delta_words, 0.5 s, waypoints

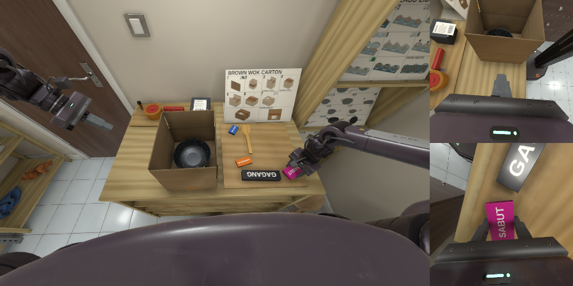R 380 648 274, 0 100 0, -51 0 86, 53. L -374 385 324, 57 82 2, 3 0 -100, 0. Base. Head -6 56. Camera 1490, 0 83 56, 100 0 0

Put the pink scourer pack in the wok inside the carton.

R left 123 up 128 away 20 tipaway 0 close 10 L near 1 open 1 B500500500 E499500
